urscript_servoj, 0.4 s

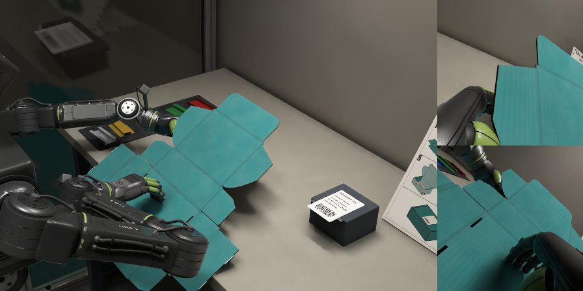R joints 64 18 -96 133 -4 -109 88, 394 8 17, 49 1 -87, 86 15 48, 52, tips 14 14 124, 21 81 125, 4 81 125, -12 81 122, -28 83 109. L joints 56 42 -58 81 111 -27 29, 616 98 76, 1 -94 -34, -100 -1 0, 96, tips 15 12 123, 21 -106 124, 4 -106 125, -13 -107 122, -28 -104 102. Torso joints 293. Base. Camera -212 -1171 960, 50 71 -50, 82 -57 1
servoj([1.1236, 0.3147, -1.6794, 2.3147, -0.0719, -1.9062, 1.5322]) # right
rq_move(117) # right
set_thumb([0.014, 0.014, 0.124]) # right
set_index([0.021, 0.081, 0.125]) # right
set_middle([0.004, 0.081, 0.125]) # right
set_ring([-0.012, 0.081, 0.122]) # right
set_little([-0.028, 0.083, 0.109]) # right
servoj([0.9775, 0.7381, -1.0167, 1.4114, 1.9368, -0.4709, 0.5057]) # left
rq_move(0) # left
set_thumb([0.015, 0.012, 0.123]) # left
set_index([0.021, -0.106, 0.124]) # left
set_middle([0.004, -0.106, 0.125]) # left
set_ring([-0.013, -0.107, 0.122]) # left
set_little([-0.028, -0.104, 0.102]) # left
set_torso([0.293])
set_base([0.000, 0.000, 0.0000])

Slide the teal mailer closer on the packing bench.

servoj([1.1572, 0.3428, -1.4970, 2.2361, 0.3370, -1.8085, 1.4896]) # right
rq_move(113) # right
set_thumb([0.017, 0.013, 0.124]) # right
set_index([0.021, 0.080, 0.126]) # right
set_middle([0.004, 0.082, 0.126]) # right
servoj([0.9487, 0.7335, -1.0098, 1.4108, 1.9428, -0.4586, 0.4780]) # left
